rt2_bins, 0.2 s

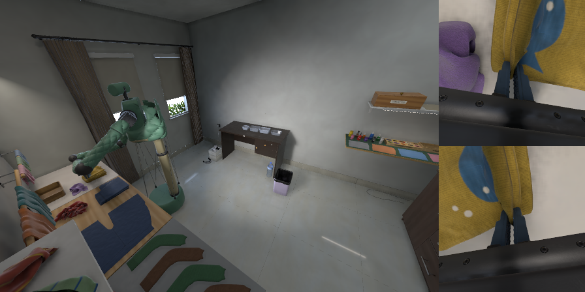R 785 -47 69, -5 9 -99, 86 51 0, 7. L 716 69 69, 5 -9 -99, -86 -50 0, 8. Base. Camera -228 1875 1098, -32 -82 -48, -92 39 -6

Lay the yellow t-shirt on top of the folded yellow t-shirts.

0 130 129 129 128 129 128 199 131 129 129 128 128 128 162 128 128 128
